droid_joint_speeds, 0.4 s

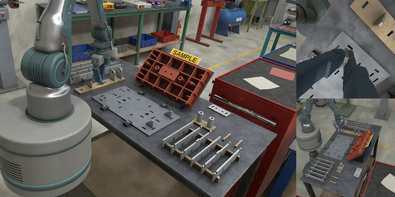R joints -9 23 131 1 26 88, 423 67 104, 0 0 -100, 98 19 0, 5. Torso joints 255. Base. Camera -545 -656 692, 80 36 -49, 47 -88 12

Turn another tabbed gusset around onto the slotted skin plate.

[0.13, 0.31, -0.06, 0.02, -0.25, 0.79, 1.00, 0.000, 0.000, 0.000, 0.000]
